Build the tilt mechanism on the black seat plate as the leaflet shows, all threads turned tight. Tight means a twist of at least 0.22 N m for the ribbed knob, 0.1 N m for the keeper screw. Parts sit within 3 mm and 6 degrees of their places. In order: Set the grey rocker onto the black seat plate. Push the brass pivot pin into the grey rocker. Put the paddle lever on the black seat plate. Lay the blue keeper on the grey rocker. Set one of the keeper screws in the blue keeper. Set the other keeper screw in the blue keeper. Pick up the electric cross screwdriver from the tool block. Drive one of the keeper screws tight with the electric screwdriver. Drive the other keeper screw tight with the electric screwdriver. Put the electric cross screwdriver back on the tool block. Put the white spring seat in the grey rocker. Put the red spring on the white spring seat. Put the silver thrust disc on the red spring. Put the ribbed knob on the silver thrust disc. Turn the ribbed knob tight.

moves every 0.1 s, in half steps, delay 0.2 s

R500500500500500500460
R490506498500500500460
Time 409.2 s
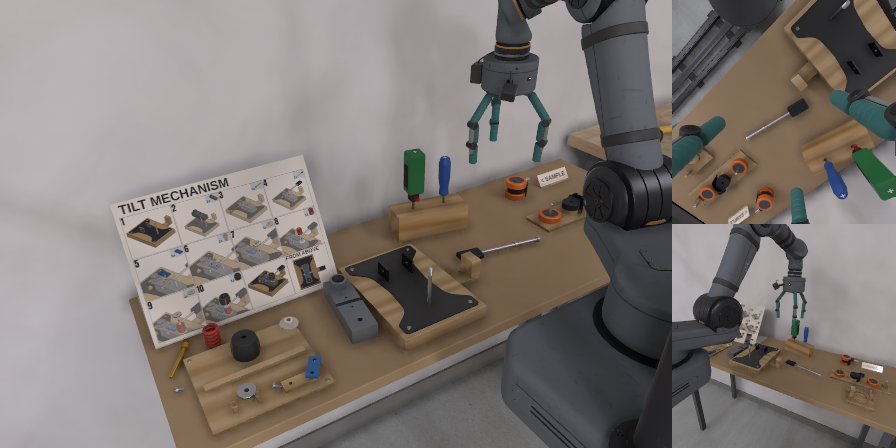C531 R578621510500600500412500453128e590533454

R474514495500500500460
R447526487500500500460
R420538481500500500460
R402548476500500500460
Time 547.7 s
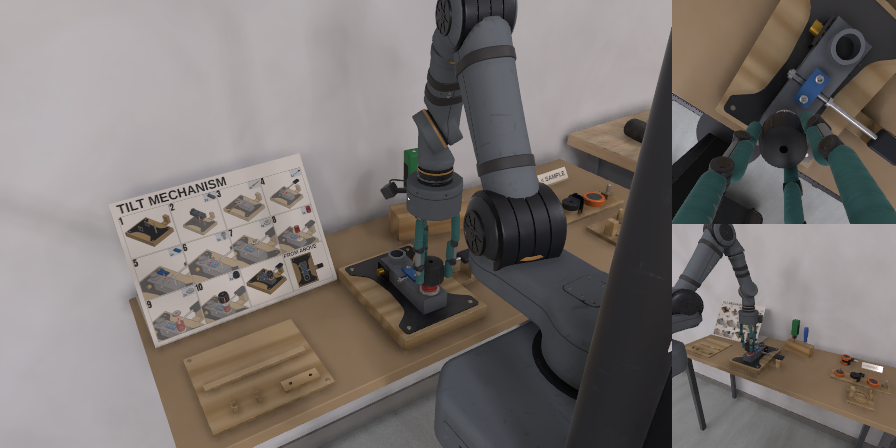C531 R538663472499600499483501599053e544538444

R498500499498610499500
R498500499499594497510
R498500499498516499500
R500500500500430500500
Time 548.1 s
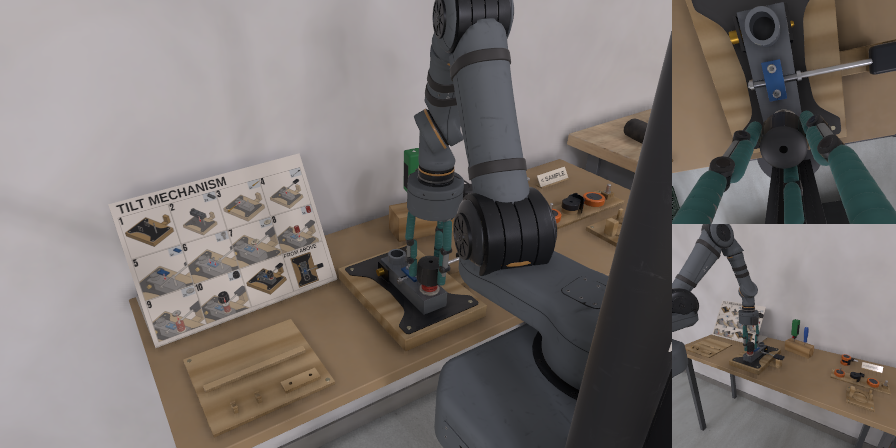C531 R538663472499600500561501579053e542538442

R502500501500388500500
R502500501500382500500
R500500500500382500500
R500500500500382500500
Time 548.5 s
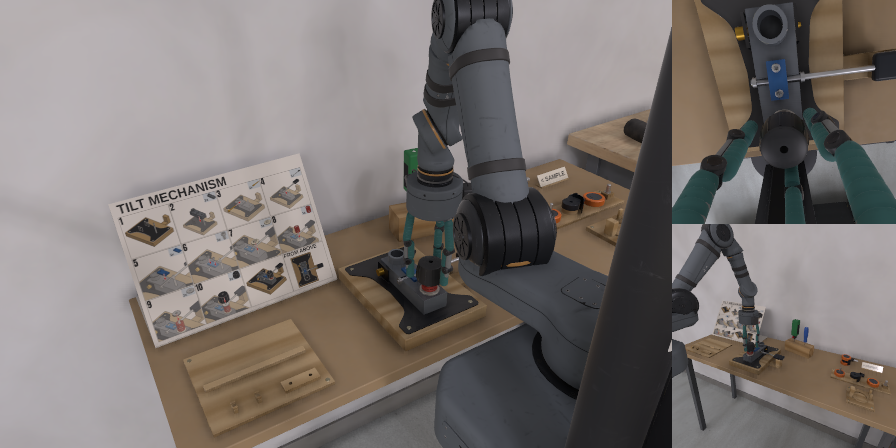C531 R538663472500600500536500593063e542538442

R500500500499380502500
R500500500499382502500
R500500500499382502500
R500500500501382503500
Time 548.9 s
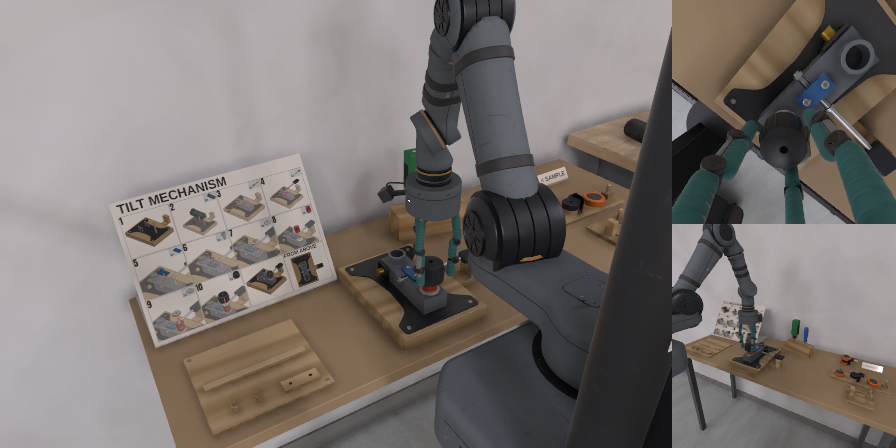C531 R538663472500600500450500587063e543538444

R500500500501382503500
R502500501500384500500
R500500500500382500500
R500500500499382502500
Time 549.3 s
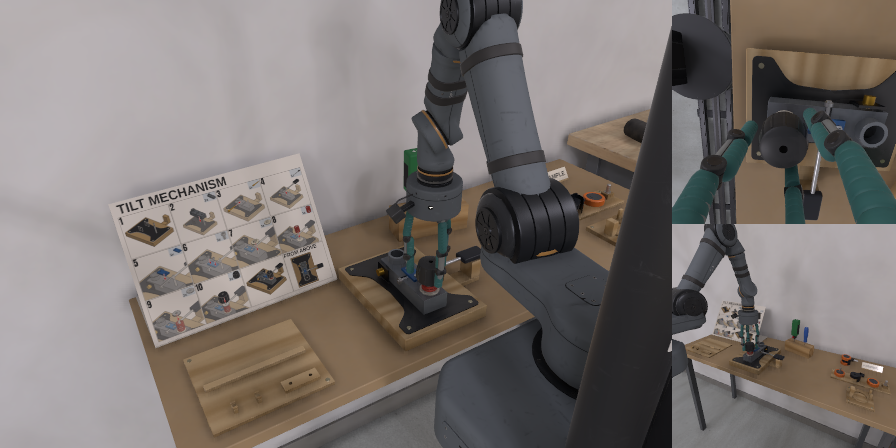C531 R538663472500600501401500516063e546537444

R500500500499382502500
R500500500500382500500
R500500500502382501500
R500500500499382502500
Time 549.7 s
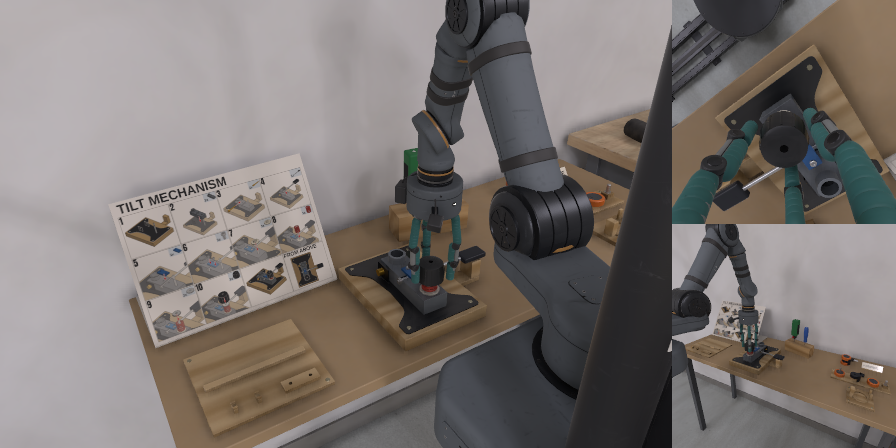C531 R538663472499600500425500434063e548537445

R500500500499382502500
R502500501500382500500
R500500500502382501500
R500500500500382500500
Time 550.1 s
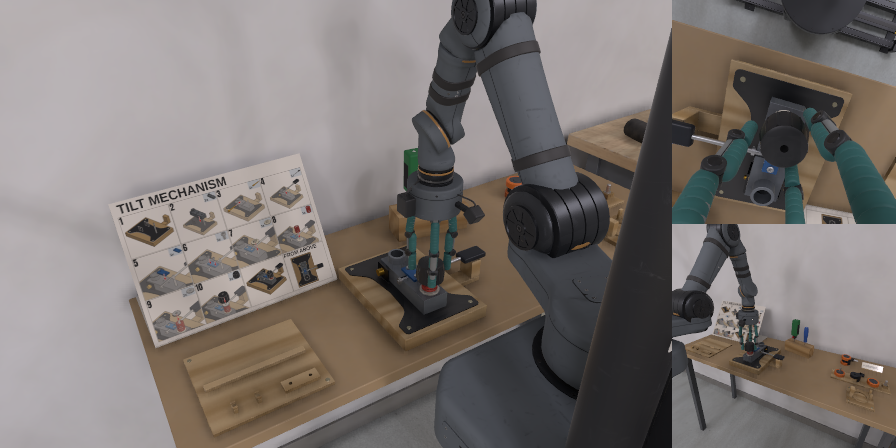C531 R538663472499600500504500400063e550538445

R500500500500382500500
R500500500499382502500
R500500500499382502500
R500500500502398501483
